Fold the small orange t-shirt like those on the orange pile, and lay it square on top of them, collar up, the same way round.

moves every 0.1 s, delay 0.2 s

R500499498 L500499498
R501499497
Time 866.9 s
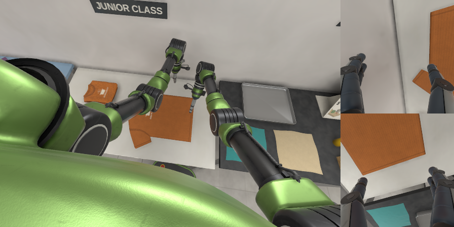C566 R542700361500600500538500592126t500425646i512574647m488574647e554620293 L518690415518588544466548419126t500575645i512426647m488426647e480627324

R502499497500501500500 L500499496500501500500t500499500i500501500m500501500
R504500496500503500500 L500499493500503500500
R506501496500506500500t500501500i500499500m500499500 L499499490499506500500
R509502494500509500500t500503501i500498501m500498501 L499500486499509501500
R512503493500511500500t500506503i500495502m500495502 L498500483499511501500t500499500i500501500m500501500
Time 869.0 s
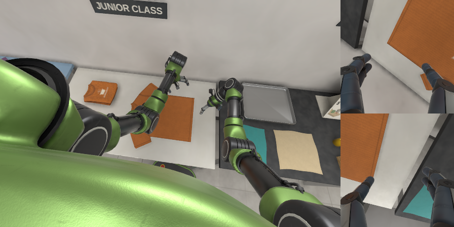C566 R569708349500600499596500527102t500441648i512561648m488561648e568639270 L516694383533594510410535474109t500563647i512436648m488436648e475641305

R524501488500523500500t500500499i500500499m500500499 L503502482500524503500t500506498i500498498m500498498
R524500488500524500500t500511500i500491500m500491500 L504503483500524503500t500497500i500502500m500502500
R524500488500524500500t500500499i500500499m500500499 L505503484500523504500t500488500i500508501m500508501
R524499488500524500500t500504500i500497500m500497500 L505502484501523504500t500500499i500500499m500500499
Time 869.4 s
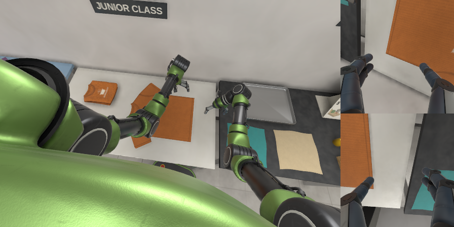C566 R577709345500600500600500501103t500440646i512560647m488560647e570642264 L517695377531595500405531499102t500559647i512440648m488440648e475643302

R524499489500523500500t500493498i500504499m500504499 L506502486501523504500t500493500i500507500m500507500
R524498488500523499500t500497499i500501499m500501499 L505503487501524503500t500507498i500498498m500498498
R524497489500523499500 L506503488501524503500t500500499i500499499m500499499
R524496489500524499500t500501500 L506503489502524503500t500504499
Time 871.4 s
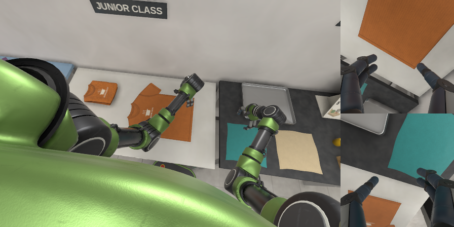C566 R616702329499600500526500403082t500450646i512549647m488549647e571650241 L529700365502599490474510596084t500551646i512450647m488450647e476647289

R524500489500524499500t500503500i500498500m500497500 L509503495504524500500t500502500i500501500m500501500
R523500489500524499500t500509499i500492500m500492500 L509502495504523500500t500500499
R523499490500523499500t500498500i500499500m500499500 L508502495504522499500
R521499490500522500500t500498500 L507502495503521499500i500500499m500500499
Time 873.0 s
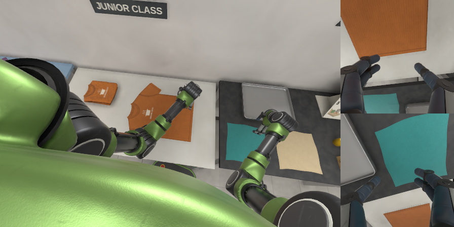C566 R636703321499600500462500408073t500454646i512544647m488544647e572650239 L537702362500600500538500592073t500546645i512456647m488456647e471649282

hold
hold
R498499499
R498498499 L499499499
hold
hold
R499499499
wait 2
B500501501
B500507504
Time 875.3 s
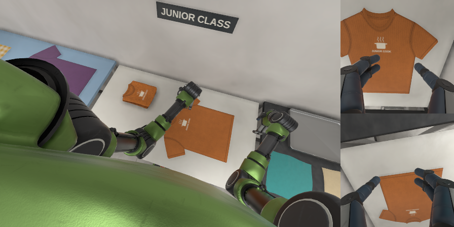C566 R629703326500600500464500407073t500454646i512544647m488544647e570650241 L529703365500600500536500593073t500546645i512456647m488456647e469650283

B501526513
B501513507
hold
hold
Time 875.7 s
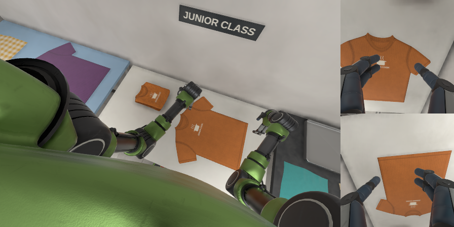C566 R636707323500600500463500407073t500454646i512544647m488544647e575654240 L536707363500600499537500593073t500546645i512456647m488456647e474654282

hold
hold
hold
hold
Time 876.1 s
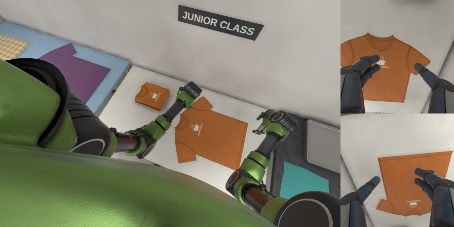C565 R631705325499600500463500407073t500454646i512544647m488544647e567652244 L531705365500600500537500593073t500546645i512456647m488456647e465652285

hold
hold
hold
L500499499
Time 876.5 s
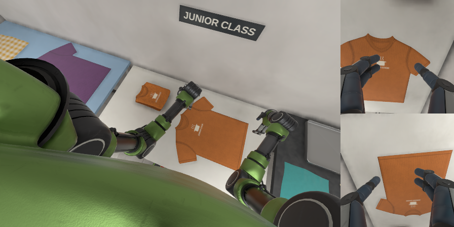C566 R636707323500600500463500407073t500454646i512544647m488544647e573654241 L536707364500600500537500593073t500546645i512456647m488456647e472654283

hold
hold
hold
R499500499 L499500499
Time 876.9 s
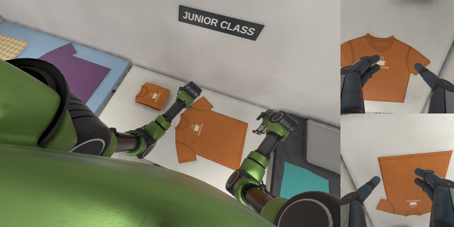C565 R631705325499600500463500407073t500454646i512544647m488544647e567652243 L531705365500600500537500593073t500546645i512456647m488456647e466652285

R499505499e501506501 L499505499e501506501
R499513499e501514501 L500514499e501514501
R499523499e501522501 L499523499e501522501
R499531500e501526501 L499531500e501526501
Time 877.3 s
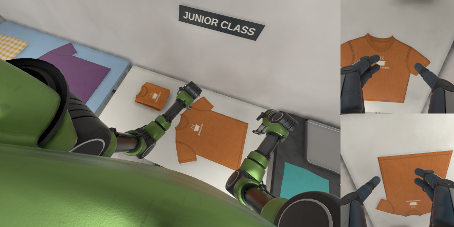C566 R636708323499600500463500407073t500454646i512544647m488544647e573654241 L536707364500600500537500593073t500546645i512456647m488456647e471654283

R499533500e501527501 L499533500e501527501
R499529500e501527501 L499530500e501527501
R499526499e501527501 L499527499e501527501
R499525499e501527501 L499526499e501527501
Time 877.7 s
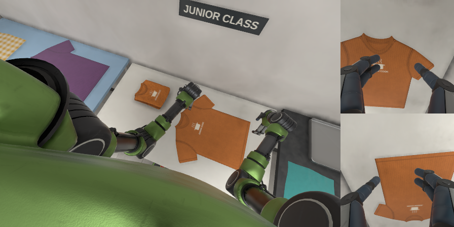C565 R632708322499600500462500407073t500454646i512544647m488544647e568653241 L533708363500600500538500593073t500546645i512456647m488456647e467652283

R499523499e501527501 L499522499e501527501
R499515499e501523501 L499515499e501523501
hold
hold
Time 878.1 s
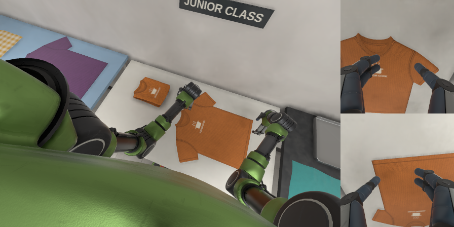C566 R633708325499600500463500407073t500454646i512544647m488544647e570653242 L533708364500600500537500593073t500546645i512456647m488456647e469653283

R499500499
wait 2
R499502500t500506500i500494500m500494500 L499502500t500494500i500506500m500506500
R500504500t500512500i500488500m500488500 L499505500t500487500i500512500m500512500
R500509501m500488500 L499510501i500512500m500512500
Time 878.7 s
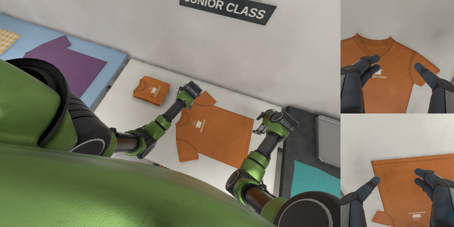C566 R630704317499600500462500408073t500454646i512544647m488544647e566651236 L531704359500600500538500592073t500546645i512456647m488456647e465651279

R500514502t500504500i500497500m500497500 L499515502t500492499i500506499m500506499
R500520503t500515497i500489498m500489498 L498521502t500498500i500502500m500502500
R500524504t500505499i500496499m500497499 L498524503t500492499i500506499m500506499
R500526504t500513497i500489498m500489498 L498527503t500483496i500514497m500514497
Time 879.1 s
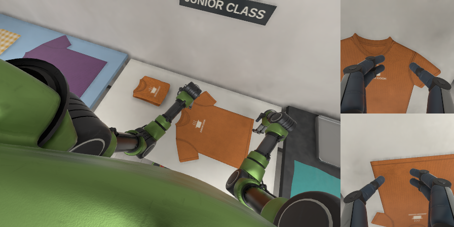C566 R630706318499600500462500408052t500465646i512534647m488534647e566651237 L531706359500600500538500592050t500534645i512466647m488466647e466651279

R500527504t500495501i500502501m500502501 L498527504t500497500i500503500m500503500
R500527505500499499500 L498528504t500506501i500497501m500497501
R500527505 L498528503
R500525504 L498526503
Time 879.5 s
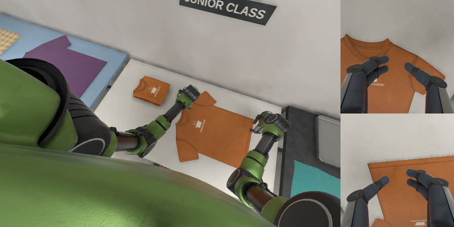C566 R631715319499600500462500408035t500475644i512527645m488527645e568651238 L531715360500600500538501592030t500522643i512475645m488475645e466651280

R500521503 L499522502
R500516502 L499516502
R500511502 L499511501
R499507501 L499507500
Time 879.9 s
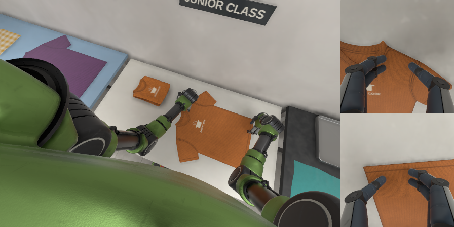C566 R631723321500600500463500407047t500467645i512531647m488531647e569650240 L530723362500600500538501592047t500533645i512469647m488469647e467650282

R499505500 L499505500500499500500
R499504499 L499505500
R499505499 L499505499
R499504499 L499505499
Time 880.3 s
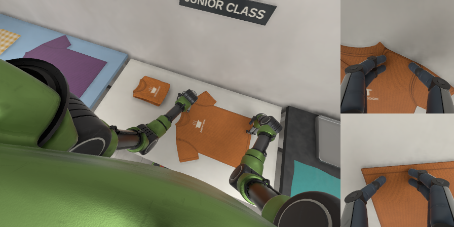C566 R631726321500600500463500407047t500467645i512531647m488531647e570650241 L530726362500600500538500592047t500533645i512469647m488469647e468650283

R499504499 L499504499
hold
Rm500501500
Ri500501500
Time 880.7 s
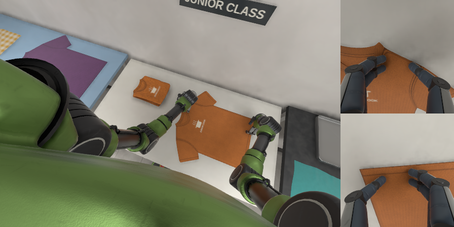C566 R631728323500600500463500407047t500467645i512531646m488531647e570650243 L529728363500600500537501593047t500533645i512469647m488469646e468650284

hold
Li500499500
Lt500500501
Rt500503500i500498500m500498500 Lt500497500i500502500m500502500
Rt500510498i500493499m500492499 Lt500490498i500508499m500508499
Rt500517496i500487498m500487498 Lt500483495i500514497m500514497
Rt500517495i500486497m500486497 L499503499t500483495i500514497m500514497
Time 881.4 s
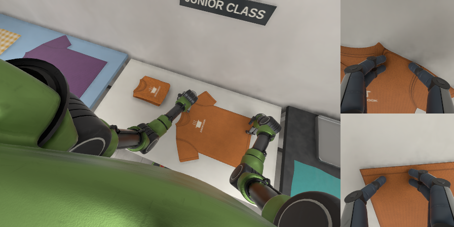C566 R631728324500600500463500407047t500468645i512532646m488532646e570650244 L530728364500600500537500593047t500533645i512468646m488468646e469650285

Rt500513497i500488498m500488498 Lt500488497i500511498m500512498
Rt500505500i500494500m500494500 Lt500496500i500505500m500505500
Rt500499502i500498501m500498501 Lt500501502i500501501m500501501
Rt500497502i500501501m500501501 Lt500503503i500499502m500499502
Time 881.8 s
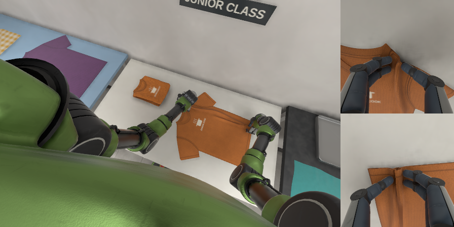C566 R631728323500600500463500407016t500485641i512518643m488518644e570650243 L529728364500600499537501593016t500515641i512482643m488482643e468650285

Rt500493503i500504502m500505502 Lt500506503i500495502m500495502
Rt500490503i500508502m500509502 Lt500509503i500492503m500492503
Rt500489503i500509503m500509503 Lt500510502i500491502m500491502
Rt500490502i500509502m500509502 Lt500510502i500491502m500491502
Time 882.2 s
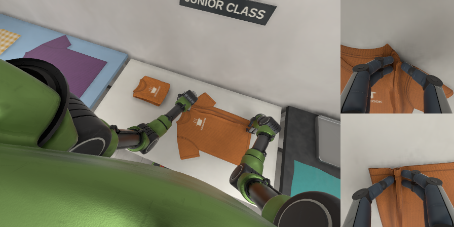C566 R631728323500600500463500407015t500484643i512517644m488516644e570650243 L530728364500600500537500593016t500517643i512484644m488483644e468650285

Rt500491502i500508502m500507502 L499503498500500500500t500508501i500492501m500492501
Rt500493501m500507501 Lt500506501i500493501m500493501
Rt500494501i500506501m500506501 Lm500494501
Ri500505501 Lt500503501
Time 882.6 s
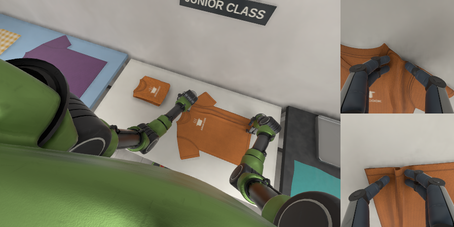C566 R631728324500600500463500407032t500474645i512524646m488524646e570650243 L530728364500600500537500593033t500526645i512476646m488476646e468650285

Rt500503499i500499500m500498500 Lt500497499i500502500m500501500
Rt500514496i500490498m500490498 Lt500485496i500511498m500511498
Rt500524492i500482495m500482495 Lt500474490i500520494m500519494
Rt500527489i500479493m500479493 Lt500473488i500522492m500522493
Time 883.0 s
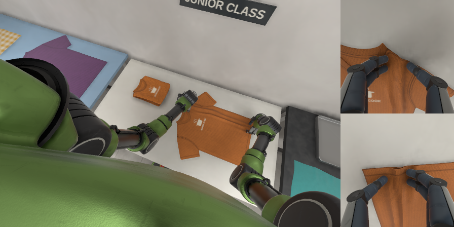C566 R631728324500600500463500407039t500471645i512527646m488527646e570650243 L530728364500600500537500593038t500529645i512473646m488473646e468650285

Rt500520491i500483494m500483494 Lt500481492i500517495m500517495
Rt500508498i500491498m500491498 Lt500494499i500508499m500508499
Rt500501502i500496500m500496500 Lt500499502i500504500m500505500
Rt500497503i500499501m500499501 Lt500502503i500501501m500501501
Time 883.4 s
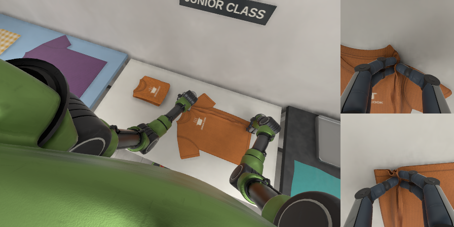C566 R631728322500600500463500407000t500495637i512510642m488510642e570649242 L530729362500600500537500593000t500506637i512490641m488489642e469650283

Rt500491505i500505503m500506503 Lt500509505i500494502m500495502
Rt500486506i500510504m500510504 Lt500514506i500490504m500491504
Rt500486505i500511503m500511503 Lt500514505i500489503m500490503
Rt500488504i500511503m500510503 Lt500511503i500489503m500490503
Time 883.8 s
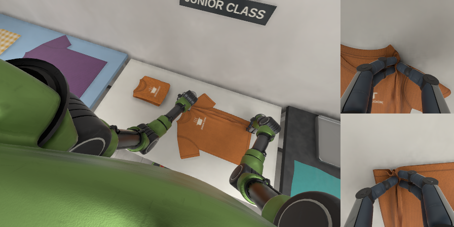C566 R630728323500600500463500407001t500491641i512510643m488510643e570650243 L530728363500600500537500593001t500508641i512490643m488490643e468650284

Rt500491502i500509502m500509502 Lt500509502i500491502m500491502
Rt500493502i500507502m500507502 Lt500507502i500493502m500492502
Rt500497501i500503501m500503501 Lt500501501i500499501m500498501
Rt500508498i500495499m500495499 Lt500492498i500505499m500505499
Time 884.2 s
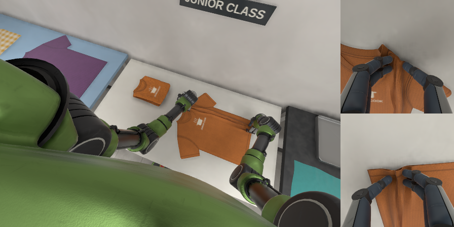C566 R631728324500600500463500407023t500479645i512520646m488519646e570650243 L530728364500600500537500593023t500521645i512481646m488482646e468650285

Rt500517494i500487496m500487496 Lt500482493i500514496m500514496
Rt500525489i500481493m500481493 Lt500474488i500520493m500520493
Rt500518492i500485495 Lt500481492i500515495m500515495
Rt500507498i500493499m500493499 Lt500493498i500507498m500507498
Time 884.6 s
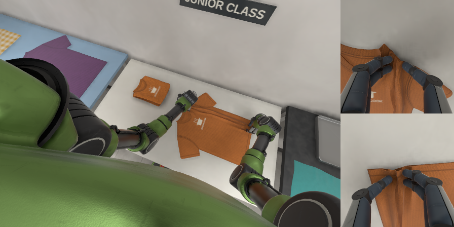C566 R631728324500600500463500407016t500484644i512517645m488517645e570650243 L530728364500600500537500593015t500516644i512484645m488484645e468650285

Rt500501501i500498501m500497501 Lt500499501i500502500m500503500
Rt500500502i500499501m500498501 Lt500501502i500501501m500502501
Rt500499502i500500501m500500501 Lt500503502i500499501m500500501
Rm500499500 Lt500500501i500501500m500502500
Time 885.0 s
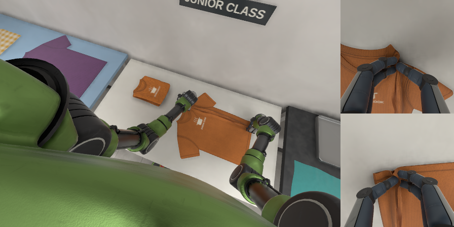C566 R631728322500600500463500407000t500493641i512509644m488509644e570650242 L530728362500600500537500593000t500506640i512492643m488491643e469650283

Rt500499501m500500501 Li500500501
Rt500503500i500497500m500497500 Lt500495498i500504499m500505499
Rt500505498i500496499m500495499 Lt500491497i500507498m500508498
Rt500511494i500491496m500490496 Lt500484492i500513495m500513495
Rt500514493i500488495m500488495 L499501500t500483490i500514493m500515493
Rt500521488i500483492m500482492 Lt500479488i500517492m500518491
Rt500522487i500482491m500481491 Lt500479487i500517491m500518491
Ri500482491 Lm500518491
